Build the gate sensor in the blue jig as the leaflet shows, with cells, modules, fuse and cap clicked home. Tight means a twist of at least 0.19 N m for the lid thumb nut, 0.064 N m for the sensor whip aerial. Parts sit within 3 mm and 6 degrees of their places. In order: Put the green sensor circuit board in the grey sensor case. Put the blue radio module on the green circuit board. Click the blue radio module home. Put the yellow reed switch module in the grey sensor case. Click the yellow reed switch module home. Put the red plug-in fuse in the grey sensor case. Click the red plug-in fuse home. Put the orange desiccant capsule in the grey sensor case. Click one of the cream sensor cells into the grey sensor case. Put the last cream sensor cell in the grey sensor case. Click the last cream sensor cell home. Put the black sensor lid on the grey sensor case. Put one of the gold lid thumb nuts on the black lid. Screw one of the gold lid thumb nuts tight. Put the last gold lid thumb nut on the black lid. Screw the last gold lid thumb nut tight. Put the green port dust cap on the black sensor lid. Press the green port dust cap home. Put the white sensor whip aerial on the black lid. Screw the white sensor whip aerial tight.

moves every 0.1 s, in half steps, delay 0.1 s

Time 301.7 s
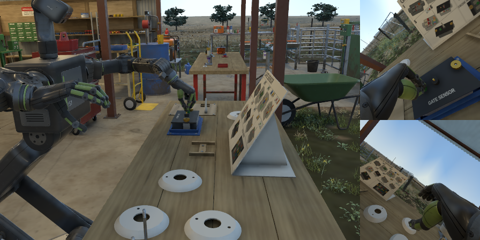C517 R446556441570571510570429510070t515505625i521589626m504589625r488590622l473591608e328518446 L506600617505600499401505511000t514460624i524454624m506453623r490458558l478459553e428556675

L499534506r500499498
L499538506
L499542506
Li498505498
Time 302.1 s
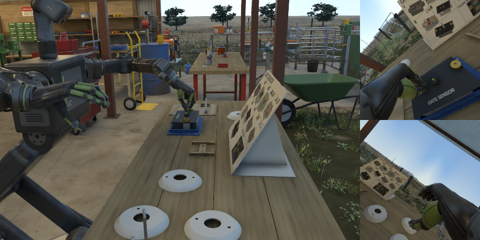C517 R446556440570571510570429510070t515505625i521589626m504589625r488590622l473591608e328518446 L506600617505600499401505511000t514459624i524454624m505452623r490457556l478458551e428556675

hold
hold
L499544506
L499546506
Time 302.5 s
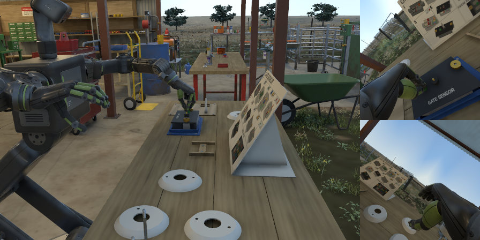C517 R446556440570571510570429510070t515505625i521589626m504589625r488590622l473591608e328519446 L506600617505600499401506511000t514458624i524454624m505452623r490457556l478458551e428556675

L499548506
L499550506
hold
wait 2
L501534504t502490496i498503498m500502500
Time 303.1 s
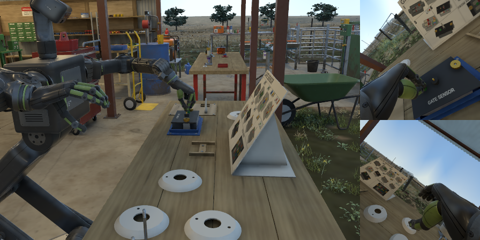C517 R446556440570571510570429510070t515505625i521589626m504589625r488590622l473591608e328519446 L506601617506600499401506511000t514458624i524454624m505452623r490457556l478458551e428556675

L500516503t502498498i500496500m501496501r500500503l500500502
L501498502t501507500i500488501m501490502r500501504l501503505
L500484500t501510501i501485502m501487503r500502508l500502505
L499482498l500501503
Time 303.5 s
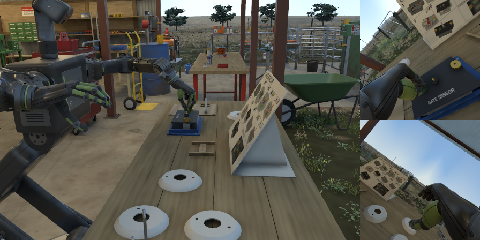C517 R447556441570571510570430510070t515505625i521589626m504589625r488590622l473591608e328519446 L506600617503600500401503511000t514459623i524451625m506449623r490458559l478459553e428556675

Li500493500l500500502
L500496500r500500502
Lr500500502l500500502
hold
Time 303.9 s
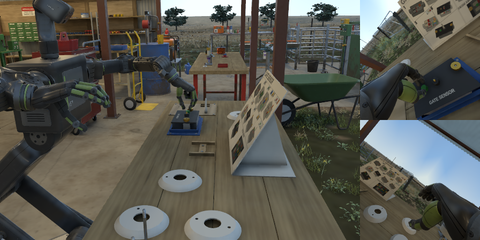C517 R447555441570571510570429510070t515505625i521589626m504589625r488590622l473591608e327518447 L505598616503600499401503511014t515468625i524439626m506439626r490459565l478461557e428555675

Ll500500502
Ll501500501
hold
Ll501500501
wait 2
L504502502500500497500t500506500i500494500m500493500
L506504505
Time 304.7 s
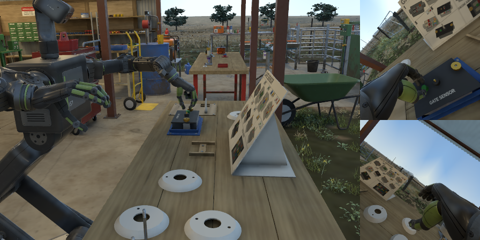C517 R447556441570571510570429510070t515505625i521589626m504589625r488590622l473591608e327518446 L506598616503600499401503511015t515468625i524438626m506439626r490459566l479461560e428555675

L504508505
L502512503
L501514502
L500512500
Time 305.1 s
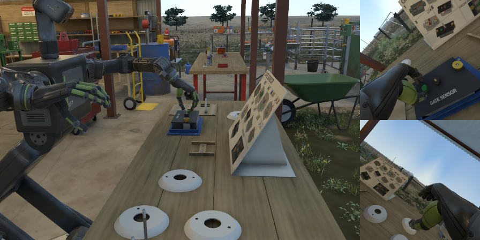C517 R447556441570571510570429510070t515505625i521589626m504589625r488590622l473591608e327518446 L506600617505600500401505511027t515474625i524432626m507432626r490459566l479461560e428556675

L502512499
L502512499
hold
hold
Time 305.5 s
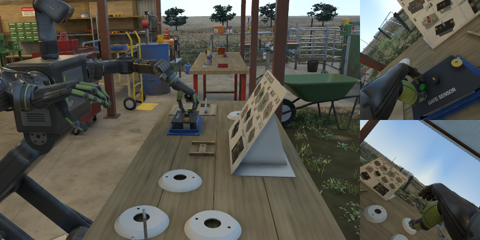C517 R447556441570571510570429510070t515505625i521589626m504589625r488590622l473591608e327518446 L506602617505600500401505511027t515474625i524432626m507432626r490459566l479461560e428556675

hold
Lt500494500i500506500m500506500
hold
Lt500494500i500506500m500506500
Lt500495500i500507500m500506500
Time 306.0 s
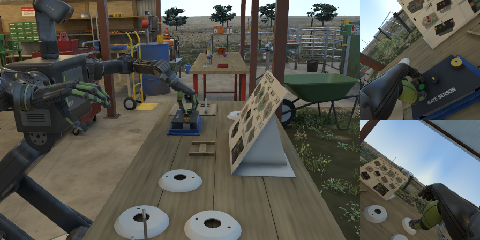C517 R447556441570571510570429510070t515505625i521589626m504589625r488590622l473591608e327518446 L506603617505600500401505511019t515470625i524437626m507436626r490459566l479461560e428556675

Lt500499500i500506500m500506500
Li500502499m500506499
Lt501494498i499504498m500502498r500500499
Lt501488497i499505498m499503498r500500497l500500498
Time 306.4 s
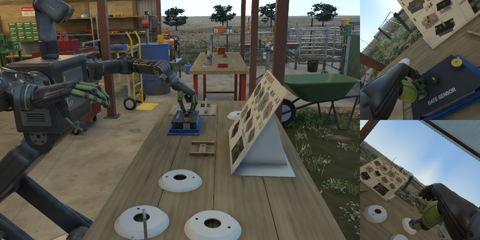C517 R447556441570571510570429510070t515505625i521589626m504589625r488590622l473591608e327518446 L506602617505600500401505511014t515470625i524441626m507441626r490459566l479461560e428556675

Lt501485495i499506498m499504497
Lt501488496m500504498r500500497l501500497
Lt501489497m500504498r500500497l501500497
Lr500500497
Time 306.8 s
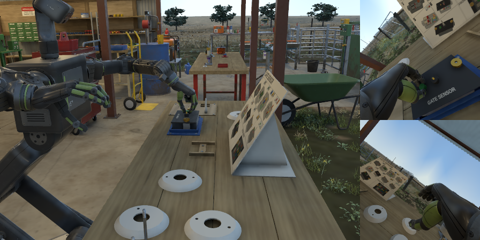C517 R447556441570571510570429510070t515505625i521589626m504589625r488590622l473591608e327518446 L506603617505600500401505511011t515467624i524441626m506441625r490460564l479461558e428556675

Lt502489497r500500497l500500498
Lr500500497l500500498
Lt502488496l500500498
Li498506498r500499497l500499498
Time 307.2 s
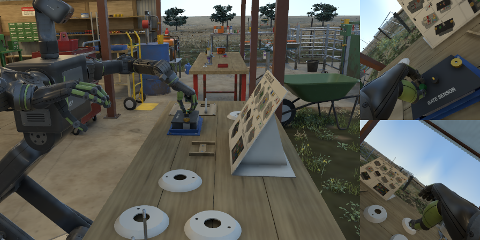C517 R447556441570571510570429510070t515505625i521589626m504589625r488590622l473591608e327518446 L506603617505600500401505511011t515467624i524441625m506441625r490460560l479460554e428556675

Lm500505498l500499498
Li498507498l500499498
Lt502487496i499507498r499499498
Ll500499499
Lt502486496r500499499
Lr500498499
Li498507498
Li498508497
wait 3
L501496502
hold
L503494500
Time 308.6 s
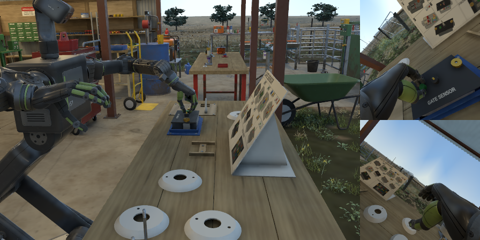C517 R447556441570571510570429510070t515505625i521589626m504589625r488590622l473591608e327518446 L506603617505600500401505511011t515467624i524441626m506441625r490457556l478458551e428556675

hold
hold
L500496500
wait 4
L500498500
L500500500
hold
L502500499
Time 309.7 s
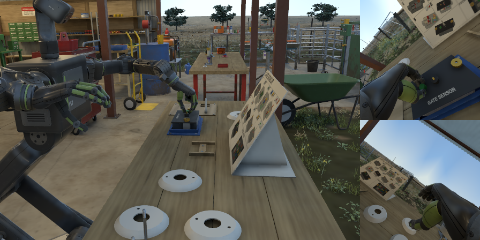C517 R447556441570571510570429510070t515505625i521589626m504589625r488590622l473591608e327518446 L506603617505600500401505511011t515467624i524441625m506441625r490457556l478458551e427556676

L502502499
hold
hold
L500500500500500500500
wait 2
Lt501489497i499506498m500504498
Lt500496499i500502499m500501499
Lt500501500i500499500m500499500
Lt500503500i500497500m500497500
Lt500505500i499495500m500495500
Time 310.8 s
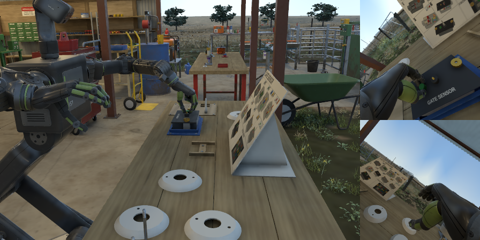C517 R447556441570571510570429510070t515505625i521589626m504589625r488590622l473591608e327518446 L506603617505600500401505511014t514468624i524440626m506439625r490457556l478458551e427556676

Lt501507500i499492500m500492500r500502504l501502502
Lt501504500i500494500m500494500l501502505
Li500497500m500497500r500502507l500501504
L503500500r500500504l500501503
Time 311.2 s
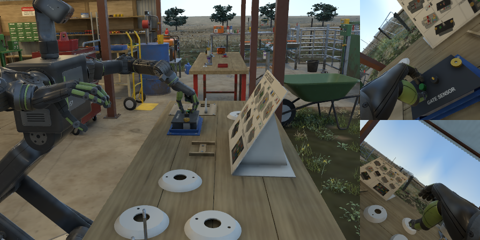C517 R447556441570571510570429510070t515505625i521589626m504589625r488590622l473591608e327518446 L506603617505600500401505511027t515474624i524432626m506432625r490459560l479460555e427556676

Lm500501500r500500502
Lr500500502l500500502
Lr500500502l500500502
hold
L500492500t500503500i500497500m500497500r500500502l501500502
L502462503
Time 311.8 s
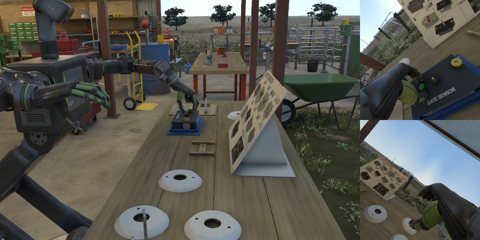C517 R447556441570571510570429510070t515505625i521589626m504589625r488590622l473591608e327518446 L506603617505600500401505511027t515474624i524432626m506433625r490459564l478461558e428557675

L507436510t500502500
L522444534r500501501l500500501
L536466560
L547484575
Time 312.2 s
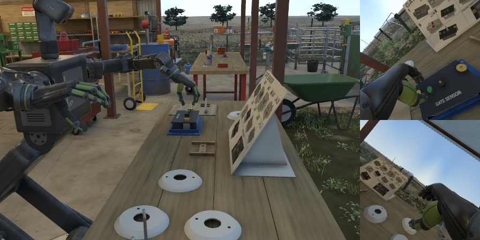C517 R447556441570571510570429510070t515505625i521589626m504589625r488590622l473591608e327518446 L508593620505600500401505511032t515477624i524429626m506430625r490459566l479461559e427554676

L549498578
L549502578
L547500579e503494500
L549498578
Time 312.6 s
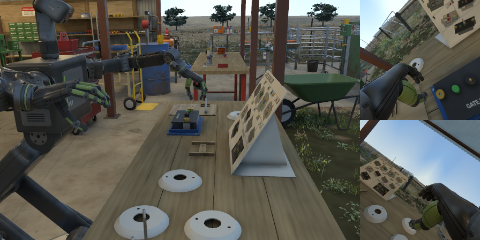C517 R447556441570571510570429510070t515505625i521589626m504589625r488590622l473591608e327518446 L519591640505600499401505511032t515477624i524429626m506430625r490460566l478461560e426554676

L548500576
L540516565
L530526548
L518518524
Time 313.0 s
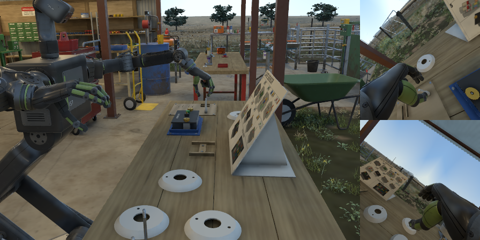C517 R447556441570571510570429510070t515505625i521589626m504589625r488590622l473591608e327518446 L527592654505600499401505511032t515477624i524429626m506430625r490460566l478461560e429554675

L506506508
hold
hold
hold
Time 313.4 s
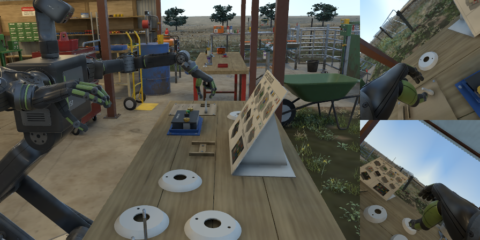C517 R447556441570571510570430510070t515505625i521589626m504589625r488590622l473591608e327518446 L529595657505600499401505511032t515477624i524429626m506430625r490460566l478461560e430555674

hold
hold
L502524503
L506546508
L505550506
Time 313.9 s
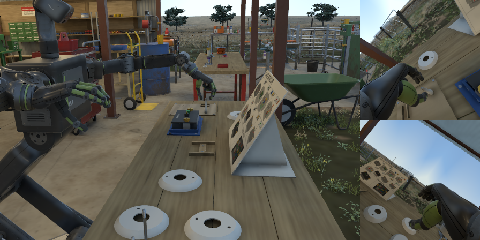C517 R447556441570571510570429510070t515505625i521589626m504589625r488590622l473591608e327518446 L529598658505600500401505511032t515477624i524429626m506430625r490460566l478461560e430555674

L504540502
L502532499
L500530500
L499528498
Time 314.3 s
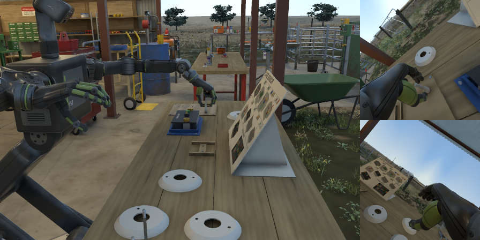C517 R447556441570571510570430510070t515505625i521589626m504589625r488590622l473591608e327518446 L530608659505600500401505511032t515477624i524429626m506430625r490460566l478461560e430558674

L502526499
L502516499
hold
hold
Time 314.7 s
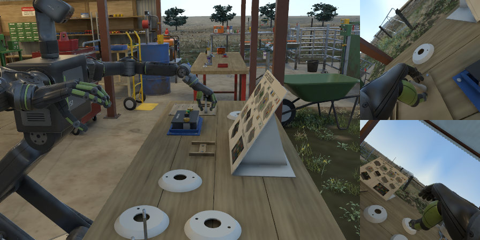C517 R447556441570571510570430510070t515505625i521589626m504589625r488590622l473591608e327518446 L530611659505600500401505511032t515477624i524429626m506430625r490460566l478461560e430559674

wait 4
Lt500495500i500506500m500505500
hold
Lt500495500i500506500m500505500
Lt500496500i500506500m500505500
Lt500496500i500506500m500505500
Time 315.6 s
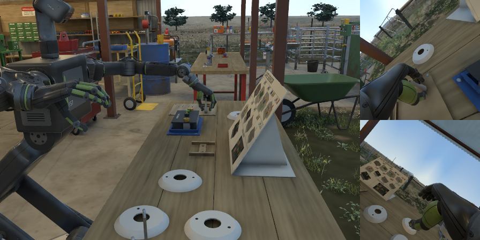C517 R447556441570571510570430510070t515505625i521589626m504589625r488590622l473591608e327518446 L530611659505600500401505511021t515472624i524436626m506435625r490460566l478461560e430559674

Lt500496500i500506500m500505500
Lt500501500i500506500m500505500
Lt500501500i500506500m500505500
Li500506500m500505500
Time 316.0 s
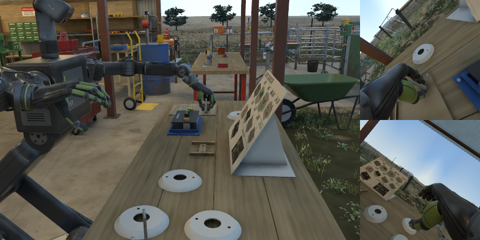C517 R447556441570571510570429510070t515505625i521589626m504589625r488590622l473591608e327518446 L530611659505600500401505511013t515470625i524442626m506440625r490460566l478461560e430559674

Li500504500m500505500
Li500501499m500505500
Lt500495499i499504498m500501499
Lt501491498i499505498m500501498r500500498l500500499
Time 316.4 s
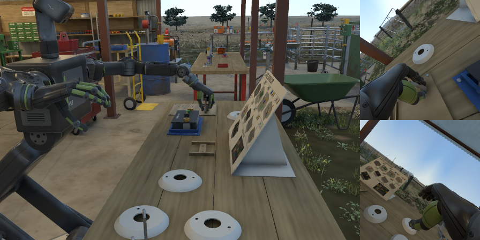C517 R447556441570571510570430510070t515505625i521589626m504589625r488590622l473591608e327518446 L530611659505600500401505511011t515472625i524446626m506446626r490460566l478461560e430559674

Lt501488497i499506498m499502498r500500497l501500497
hold
Li498507498m500504498r500500497l501499497
Lm500504498r500500497l501500497
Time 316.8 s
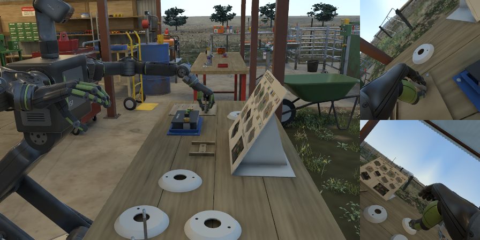C517 R447556441570571510570430510070t515505625i521589626m504589625r488590622l473591608e327518446 L530611659505600500401505511008t514469624i525446626m506446625r490460564l479461557e430559674

hold
Lt502490497r500500497l500500498
L500500500t502489497l500500498
Lm500504498r500499497l500500498
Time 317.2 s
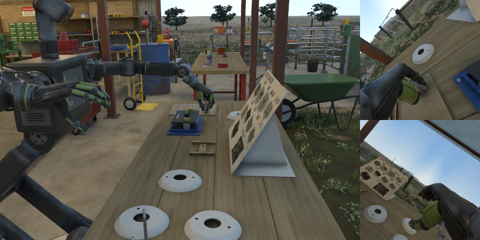C517 R447556441570571510570430510070t515505625i521589626m504589625r488590622l473591608e327518446 L530611659505600500401505511008t514469624i524447626m506446625r490460561l479461555e430559674

Li498507497l500499498
hold
Lt502489497i498508497r499499498l500499499
Lt502488497m499505498l500499499
